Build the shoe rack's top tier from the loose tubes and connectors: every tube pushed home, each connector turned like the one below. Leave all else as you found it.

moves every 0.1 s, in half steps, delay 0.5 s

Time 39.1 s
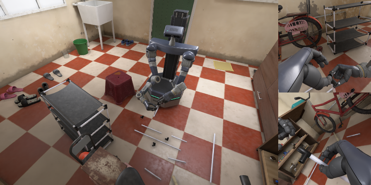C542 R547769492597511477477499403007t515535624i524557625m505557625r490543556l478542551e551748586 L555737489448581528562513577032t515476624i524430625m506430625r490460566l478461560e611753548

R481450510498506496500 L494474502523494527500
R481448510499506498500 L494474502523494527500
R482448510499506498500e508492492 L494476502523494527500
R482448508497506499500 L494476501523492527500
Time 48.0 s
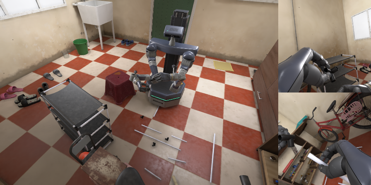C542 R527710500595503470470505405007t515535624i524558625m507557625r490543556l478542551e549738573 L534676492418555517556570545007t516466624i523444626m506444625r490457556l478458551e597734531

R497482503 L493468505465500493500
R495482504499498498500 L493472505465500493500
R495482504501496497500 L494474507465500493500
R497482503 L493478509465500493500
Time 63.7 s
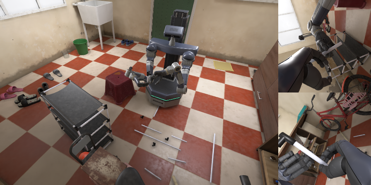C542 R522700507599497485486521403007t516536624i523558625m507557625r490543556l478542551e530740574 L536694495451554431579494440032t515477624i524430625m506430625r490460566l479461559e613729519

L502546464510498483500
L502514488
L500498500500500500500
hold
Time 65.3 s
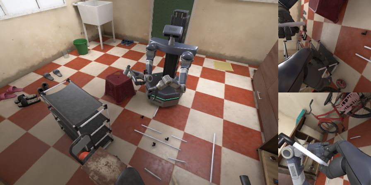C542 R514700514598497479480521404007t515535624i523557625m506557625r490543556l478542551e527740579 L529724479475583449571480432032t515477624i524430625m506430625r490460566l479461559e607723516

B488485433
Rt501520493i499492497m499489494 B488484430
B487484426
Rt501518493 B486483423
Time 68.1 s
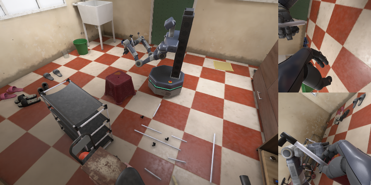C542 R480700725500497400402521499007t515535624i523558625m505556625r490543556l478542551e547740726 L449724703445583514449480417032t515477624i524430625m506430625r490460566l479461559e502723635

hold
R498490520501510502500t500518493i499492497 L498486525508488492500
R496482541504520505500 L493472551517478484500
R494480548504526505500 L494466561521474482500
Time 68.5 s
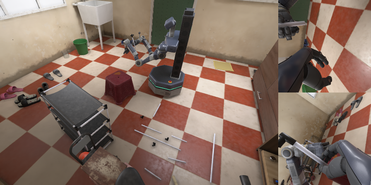C542 R482700727498497400402521501007t515535624i523558625m506557625r490543556l478542551e549740728 L450724706446583515447480418032t515477624i524430625m506430625r490460566l479461559e502723638

R494480546504526505500t500519493 L493466560521474482500
R494480546504524505500 L491468560521474482500
R494480546504524505500 L491468560521472482500
R494480546504526505500 L493468560519472483500
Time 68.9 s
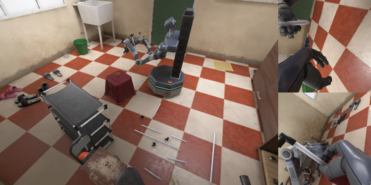C542 R481699730493497400402520506007t515535624i523558625m506556625r490543556l478542551e549740729 L450722709448584515451485414032t515477624i524430625m506430625r490460566l479461559e502723640

R494478546505526507500 L495468559519474483500
R493478544503524507500 L492470558521474482500
R493480544502524506500 L492470558522474484500
R493480544504526505500 L492468558522474484500
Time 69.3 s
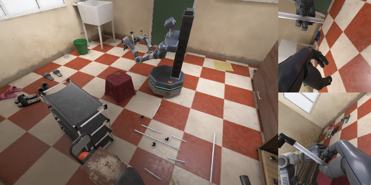C542 R478695741475500403405516525007t515535624i524557625m506556625r490543556l478542551e548739731 L448716723457588519469505405032t515477624i524430625m506430625r490460566l479461559e501718648

R493480544504526505500 L492468558521474482500
R495480544504524505500 L492470558521474482500
R493480544504524505500 L495468559519474483500
R492480543504524505500 L494468557519472483500
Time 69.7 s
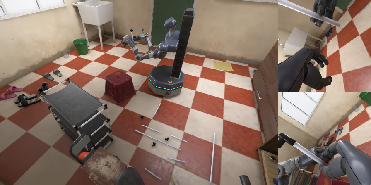C542 R476691750459501409409512541007t515535624i524557625m506556625r490543556l478542551e548739733 L446710735464590523488520403032t515477624i524430625m506430625r490460566l479461559e502714655

R492480543504524505500 L494468557522472484500
R493480544504526505500 L492470558522474484500
R493480540504524505500 L494472553519476483500
R497488523502514504500 L498482531511484491500
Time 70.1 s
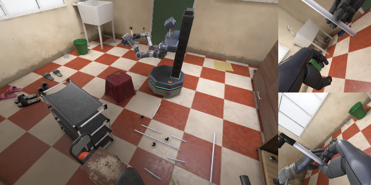C542 R473686762441502420420507559007t515535624i524557625m506556625r490543556l478542551e547738734 L444703750472591532514537408032t515477624i524430625m506430625r490460566l479461559e504709663

R501496506501506502500 L499492509
hold
R501498497
hold
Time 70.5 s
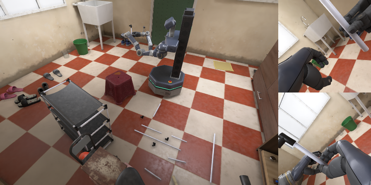C542 R471682772427502432432502573007t515535624i524557625m506556625r490543556l478542551e546737735 L442696763477589540537546419032t515477624i524430625m506430625r490460566l479461559e506703670

hold
hold
hold
L501500497
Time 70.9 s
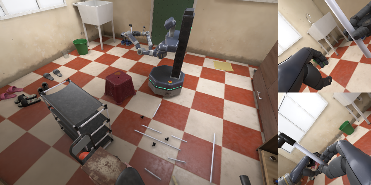C542 R470681774424502436436501576007t515535624i524557625m506556625r490543556l478542551e546737735 L442695766477588542542548423032t515477624i524430625m506430625r490460566l479461559e507701673

hold
L501498497
Rt501520493i498491497
B501499501
B504497503
B508494507
B513490511
B517487515
Rt501518493i499492497 B521484518
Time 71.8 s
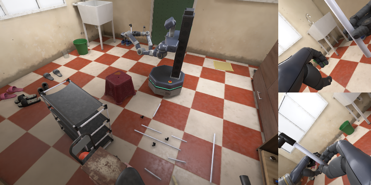C542 R470681774424502435435501576007t515535624i523557625m506556625r490543556l478542551e546736735 L442695765477588542541548423032t515477624i524430625m506430625r490460566l479461559e507701673

B525481522
B529478525
B533475528
B536472531
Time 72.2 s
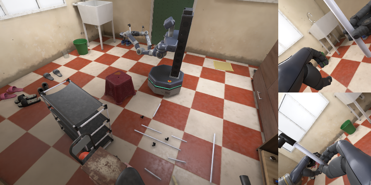C542 R465681775425502434434501575007t515535624i523557625m506556625r490543556l478542551e542736737 L437695765476588541543548424032t515477624i524430625m506430625r490460566l479461559e505701674

Rt501520493 B539470534
B543468537
B546466540
B549464542
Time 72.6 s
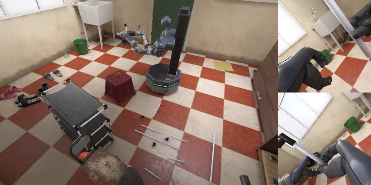C542 R452681777429502429429501571007t515535624i523557625m506556625r490543556l478542551e531736744 L425695766473588540548548426032t515477624i524430625m506430625r490460566l479461559e498701679

B551463544
L502498499502500499500 B553461545
B555460547
B557458548
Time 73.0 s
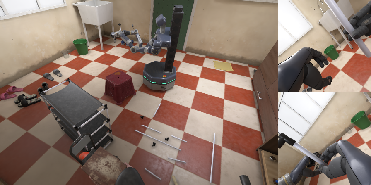C542 R427681778438502421421501562007t515535624i523557625m506556625r490543556l478542551e512736754 L401695764469588536556548433032t515477624i524430625m506430625r490460566l479461559e485701686

B558458550
B559457550
Rt501519493 B559457551
B560457551
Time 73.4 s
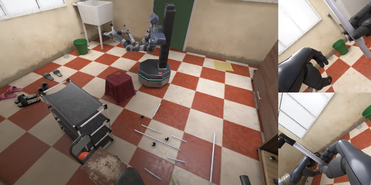C542 R398681776449502414414501551007t515535624i523557625m506556625r490543556l478542551e486736764 L374695759464588532565548441032t515477624i524430625m506430625r490460566l479461559e469701692

B560457551
B559457550
B558458550
B557458549
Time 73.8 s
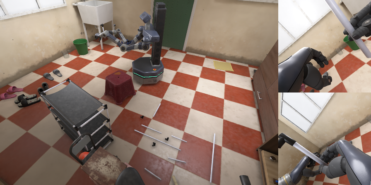C542 R365681769463502407407501537007t515535624i523557625m506556625r490543556l478542551e455736770 L345695748460588527573548452032t515477624i524430625m506430625r490460566l479461559e449701697

B556459548
B554460546
B552462544
B549464542
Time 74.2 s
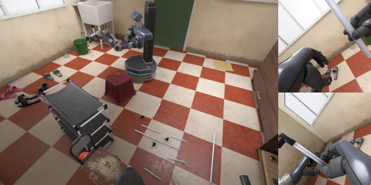C542 R334682757478502402402501522007t515535624i523557625m506556625r490543556l478542551e422736772 L317695733456588520580548464032t515477624i524430625m506430625r490460566l479461559e427701699

B547466540
B544467538
B541469536
B538472533
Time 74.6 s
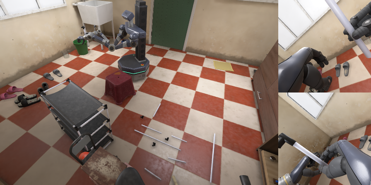C542 R307682742492502400400501508007t515535624i523557625m506556625r490543556l478542551e391736769 L293695715454588514584548476032t515477624i524430625m506430625r490460566l479461559e408701697

B534475529
B530477526
B526480523
B522483520
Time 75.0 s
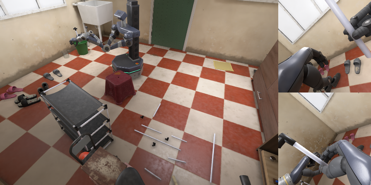C542 R288681727503502400400501497007t515535624i523557625m506556625r490543556l478542551e366736763 L278695700453588509586548485032t515477624i524430625m506430625r490460566l479461559e391701694

B518486516
B514489512
B510492508
B506495505
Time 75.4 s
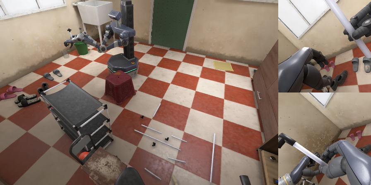C542 R273681713513502401401501487007t515535624i523557625m506556625r490543556l478542551e348736756 L265695684452588504587548494032t515477624i524430625m506430625r490460566l479461559e379701690

hold
B503498504
B508496508
B514492513
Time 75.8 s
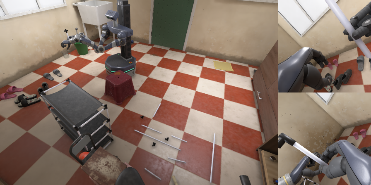C542 R266682705518502402402501482007t515535624i523557625m506556625r490543556l478542551e338736752 L260695677452588502588548498032t515477624i524430625m506430625r490460566l479461559e373701687

B519489516
B523487521
B527485526
B531483530
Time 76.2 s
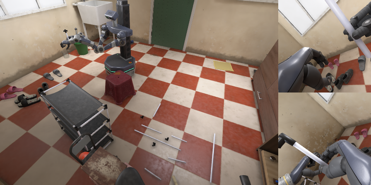C542 R265681703519502402402500481007t515535624i523557625m506556625r490543556l478542551e336736750 L259694674452588501588548499032t515477624i524430625m506430625r490460566l479461559e372701686

B536481533
B540479537
B544476541
B547475544
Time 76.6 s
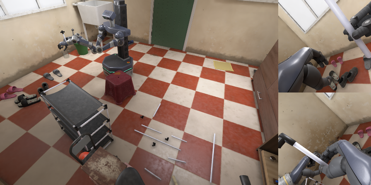C542 R259681693524502403403501476007t515535624i523557625m506556625r490543556l478542551e329736745 L254695663452588498588548504032t515477624i524430625m506430625r490460566l479461559e367701682

B551473547
R502498499 B554472550
B557471552
B559470554
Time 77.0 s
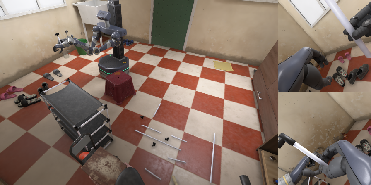C542 R250681671535502406406501465007t515535624i523557625m506556625r490543556l478542551e315736731 L249695642452588493587548513032t515477624i524430625m506430625r490460566l479461559e359701673

B561469556
B562468558
B564467559
Ri498491496 B565467560
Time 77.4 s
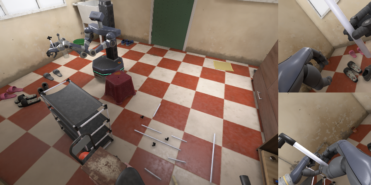C542 R242682641548502412412501452007t515535624i523557625m506556625r490543556l478542551e297736710 L245695612454588486584548526032t515477624i524430625m506430625r490460566l479461559e350701659

B565467560
B565467560
B565467560
Rt501521492i499490496m500489494 B565467560
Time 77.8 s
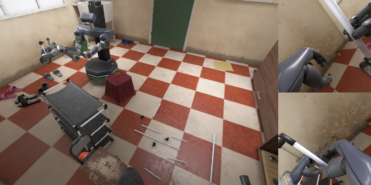C542 R237681604562502422422501438007t515535624i523557625m506556625r490543556l478542551e280736682 L246695576457588478578548540032t515477624i524430625m506430625r490460566l479461559e341701641

B564468559
B562468558
Rm499489495 B560469556
B558470554
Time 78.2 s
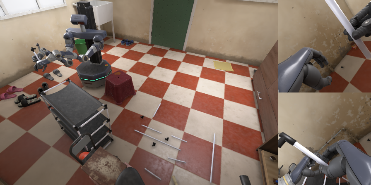C542 R239681569574502433433501426007t515535624i523557625m506556625r490543556l478542551e268736650 L252695543461588472571548552032t515477624i524430625m506430625r490460566l479461559e335701620

B556471551
B553472549
B550474546
B547476544
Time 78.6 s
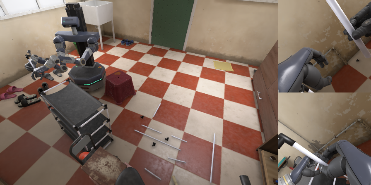C542 R248682531585502448448501415007t515535624i523557624m507556625r490543556l478542551e262736615 L266695507467588465560548564032t515477624i524430625m506430625r490460566l479461559e333701598

B543477540
B539479536
B535481532
B530483529
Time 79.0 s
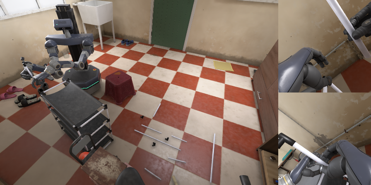C542 R263682496593502463463501407007t515535624i523557624m506557625r490543556l478542551e262736585 L285695476473588460548548573032t515477624i524430625m506430625r490460566l479461559e335701579

B526485525
B521488520
B517491516
B512494512
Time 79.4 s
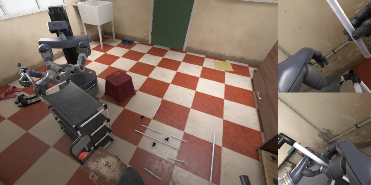C542 R277681475597502475475501403007t515535624i523557624m506557625r490543556l478542551e265736561 L300695457478588457539548579032t515477624i524430625m506430625r490460566l479461559e338701565

B507496507
hold
hold
hold
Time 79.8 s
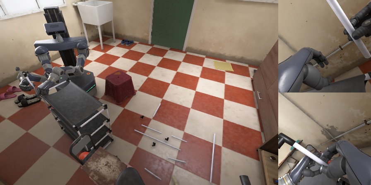C542 R285682463598502481481501402007t515535624i523557624m506557625r490543556l478542551e268736547 L310695447481588456534548581032t515477624i524430625m506430625r490460566l479461559e341701556

hold
hold
hold
R500500504 L500498504
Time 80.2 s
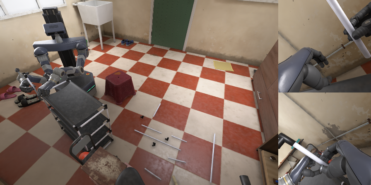C542 R289681460599502483483501401007t515535624i523557624m506557625r490543556l478542551e270736543 L314695444482588455532548582032t515477624i524430625m506430625r490460566l479461559e342701554

R496506517 L496498511
R493510529499498503500 L493498520500502500500
R491514534499496503500 L491498524
R491516534499496503500 L489498524500502500500
R495518524499498503500 L489498524500504500500
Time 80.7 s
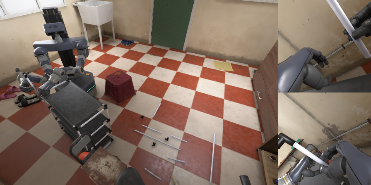C542 R289681460599502483483501401007t515535624i523557624m506557625r490543556l478542551e270736543 L314695444482588455532548582032t515477624i524430625m506430625r490460566l479461559e342701554

R498516512 L491496524
R500510504 L495498513
R499502503
hold
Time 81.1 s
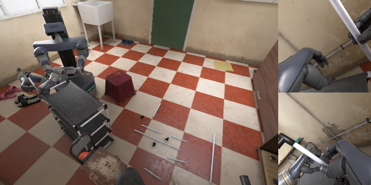C542 R287684466599503485485500401007t515535624i523557624m506557625r490543556l478542551e269739546 L312695448482588455533548581032t515477624i524430625m506430625r490460566l479461559e343704555

hold
hold
hold
R500500500t502521492i498491497m499488494
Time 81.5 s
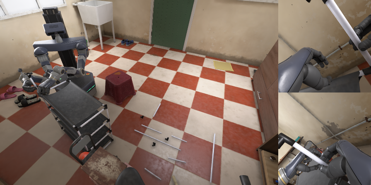C542 R286687468599504485485500401007t515535624i523557624m506557625r490543556l478542551e268743549 L310694451481588456534548581032t515477624i524430625m506430625r490460566l479461559e343708555

R502502499
R501504502
R501506502
R501504502
R501504502
R500506500
R500506500
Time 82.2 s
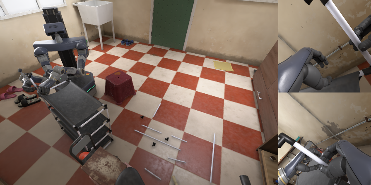C542 R286688468599504485485500401007t515535624i523557625m506556625r490543556l478542551e268743549 L310694451481588456534548581032t515477624i524430625m506430625r490460566l479461559e343708555

R501498502t500520493m500490495
hold
hold
hold
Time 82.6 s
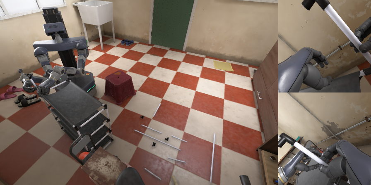C542 R287689468599504485485499401007t515535624i523558625m506556625r490543556l478542551e267743550 L310694451481588456534548581032t515477624i524430625m506430625r490460566l479461559e343708555

hold
hold
R498496501
R498494501497500497500t499519493i499491496m499491495
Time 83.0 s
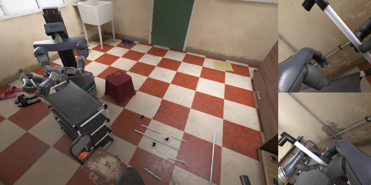C542 R287689468599504485485499401007t516535624i523558625m506556625r490543556l478542551e267743550 L310694451481588456534548581032t515477624i524430625m506430625r490460566l479461559e343708555

R499496503489500494500t499518493
R498498505485500491500i499492497
R498498505491500493500t501519493m500490495
Rt501521492i499491497m500489495
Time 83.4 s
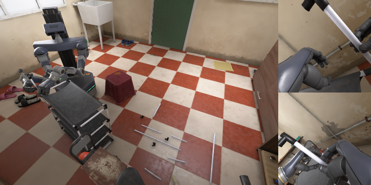C542 R287689468599504485485500401007t516535624i523558625m506556625r490543556l478542551e267743550 L310694451481588456534548581032t515477624i524430625m506430625r490460566l479461559e343708555

Rt501522491
hold
Rt501521492
hold
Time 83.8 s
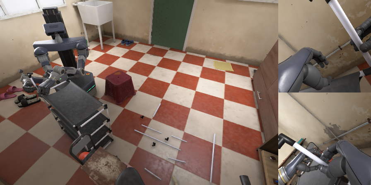C542 R286688468599501485485495401007t515535624i523557624m506556625r490543556l478542551e267745552 L310694451481588456534548581032t515477624i524430625m506430625r490460566l479461559e343708555

Rt501520493
R503498501
Rt501519493i498492497
Rt502519493i498493497m498489495
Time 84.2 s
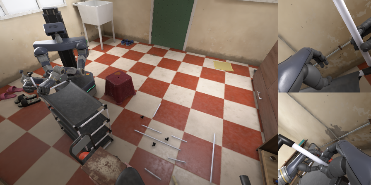C542 R286688468599498485485493401007t515535624i524557625m507557625r490543556l478542551e267745552 L310694451481588456534548581032t515477624i524430625m506430625r490460566l479461559e343708555

Rt502518493m498490495
hold
R501498502505500502500t502519493m500489495
R500496500516500506500t502521492i498491496m500488494
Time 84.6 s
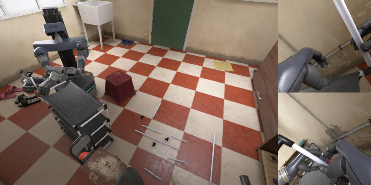C542 R286688468599498485485493401007t515535624i524557625m507557625r490543556l478542551e267745552 L310694451481588456534548581032t515477624i524430625m506430625r490460566l479461559e343708555

R500494500518500506500t502522491i498490496
R500498500510502502500
hold
R501500502t502523491
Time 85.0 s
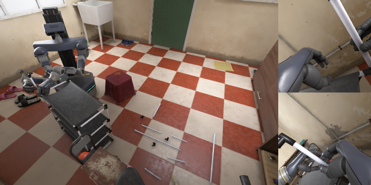C542 R286688468599498485485493401007t515535624i523557625m506557625r490543556l478542551e267745552 L310694451481588456534548581032t515477624i524430625m506430625r490460566l479461559e343708555

hold
hold
R499500498t502522491
R500500496
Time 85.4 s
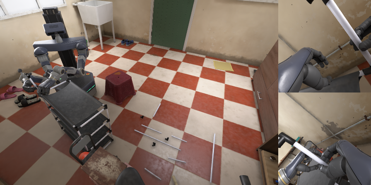C542 R286688468599502485485502401007t515535624i523557624m507557625r490543556l478542551e268743549 L310694451481588456534548581032t515477624i524430625m506430625r490460566l479461559e343708555

hold
hold
hold
R501500502
R501502502
